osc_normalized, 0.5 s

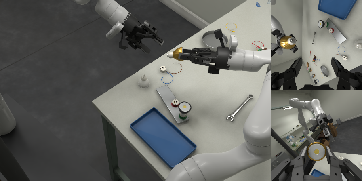R 583 -160 278, -48 88 -7, 78 39 -49, 48. L 573 -24 240, 29 -75 -59, -14 58 -80, 77. Camera -112 -525 1073, 46 39 -79, 65 -76 0

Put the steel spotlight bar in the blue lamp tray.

[-0.151, -0.164, -0.034, -0.292, -0.306, 0.112, 0.10, 0.049, -0.086, -0.274, 0.216, 0.335, 0.274, -0.83]
